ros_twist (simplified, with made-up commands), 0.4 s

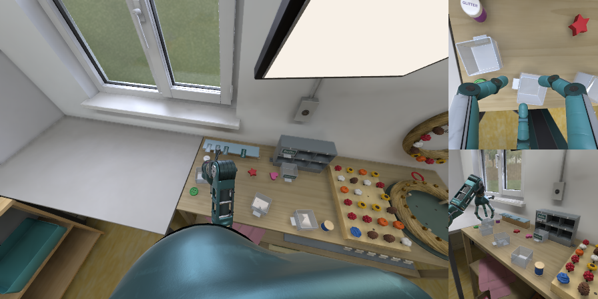R 425 -107 112, 9 -14 -99, -87 -49 -1, 61, tips 0 -39 153, 34 19 153, -34 20 153. Base. Camera 101 -25 765, 59 -21 -78, -33 -94 0

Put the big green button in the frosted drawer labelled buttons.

twist: {linear: {x: 0.063, y: 0.184, z: -0.065}, angular: {x: 0.26, y: 0.18, z: -0.14}}
gripper: {position: 0.062}
thumb: {thumb_x: 0.000, thumb_y: 0.000, thumb_z: 0.000}
index: {index_x: 0.000, index_y: 0.000, index_z: 0.000}
middle: {middle_x: 0.000, middle_y: 0.000, middle_z: 0.000}
cmd_vel: {linear: {x: 0.000, y: 0.000}, angular: {z: 0.000}}
